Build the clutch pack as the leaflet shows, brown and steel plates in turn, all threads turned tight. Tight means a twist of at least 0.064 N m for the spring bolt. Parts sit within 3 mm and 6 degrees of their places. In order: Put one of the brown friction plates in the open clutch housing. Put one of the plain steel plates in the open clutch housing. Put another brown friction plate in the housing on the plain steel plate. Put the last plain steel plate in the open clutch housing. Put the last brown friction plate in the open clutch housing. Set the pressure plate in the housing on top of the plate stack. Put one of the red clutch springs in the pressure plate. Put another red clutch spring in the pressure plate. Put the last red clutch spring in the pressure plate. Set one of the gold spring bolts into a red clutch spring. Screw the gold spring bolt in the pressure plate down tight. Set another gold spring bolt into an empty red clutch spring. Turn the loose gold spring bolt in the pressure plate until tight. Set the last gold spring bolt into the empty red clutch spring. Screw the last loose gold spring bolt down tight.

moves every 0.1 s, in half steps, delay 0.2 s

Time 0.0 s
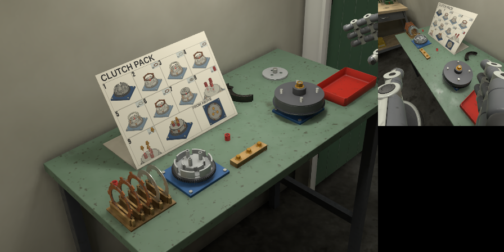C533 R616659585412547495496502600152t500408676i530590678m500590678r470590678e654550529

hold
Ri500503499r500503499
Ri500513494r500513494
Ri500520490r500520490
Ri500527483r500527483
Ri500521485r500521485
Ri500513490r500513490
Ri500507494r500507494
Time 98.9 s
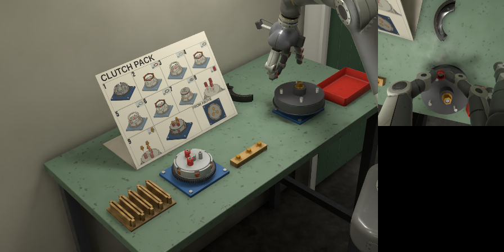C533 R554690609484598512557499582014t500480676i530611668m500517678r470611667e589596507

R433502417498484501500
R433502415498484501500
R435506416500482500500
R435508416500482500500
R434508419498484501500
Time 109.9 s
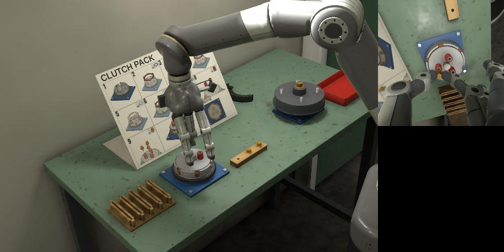C533 R483697533502600493538493408007t500480675i530595676m500510678r470594676e571604502

R500508500
R502512499
R502512499
R500508500t500507498m500490496
R500510500
R500508500500498500500
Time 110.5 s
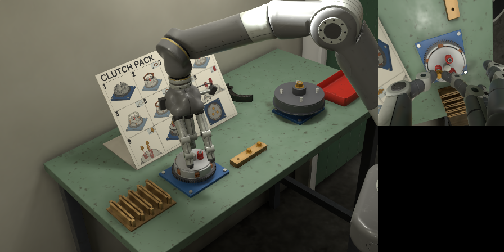C533 R484700533502600493537493407007t500480675i530595676m500510678r470594676e570605502

hold
hold
R499502498500504500500
R499502498500524500500t500508497m500488495e497498488
R498502499502548499500t500509497
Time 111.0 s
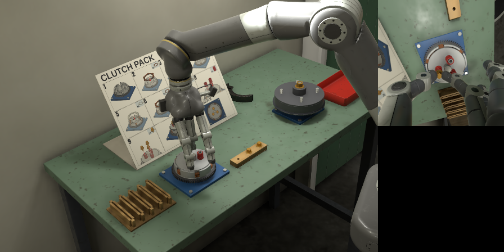C533 R484701533502600493537493407007t500480675i530595676m500510678r470594676e570605502

R498502499502572499500
R498502499502590501500
R498502501504598499500
R496502501504600499500
R496502501502600499500
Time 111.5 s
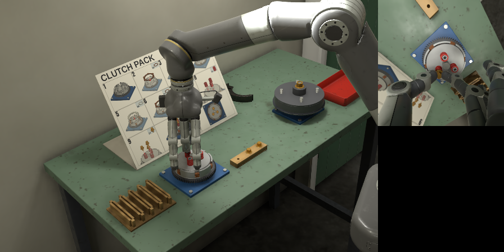C533 R483701533498600494477494403007t500480675i530595676m500510678r470594676e571603497

R499502502502600499500e492502471
R499502502501600498500
R499502502503600495500
R501502504501600496500
R501502504501602496500
